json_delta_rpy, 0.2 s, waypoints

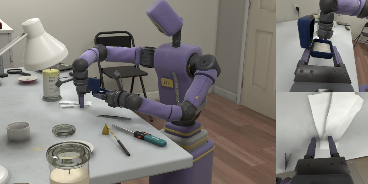R 423 -274 16, -4 -5 -100, -58 -81 6, 34. L 441 -130 97, 0 -100 0, -100 0 0, 54. Camera 1569 1003 575, -74 -61 -28, -64 77 2

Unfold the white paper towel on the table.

{"right": {"position": {"x": -0.9, "y": -1.3, "z": 0.9}, "rotation": {"roll": 2.4, "pitch": -2.2, "yaw": -0.1}, "grip": 0.02}, "left": {"position": {"x": -0.5, "y": -0.7, "z": 0.3}, "grip": 0.68}}
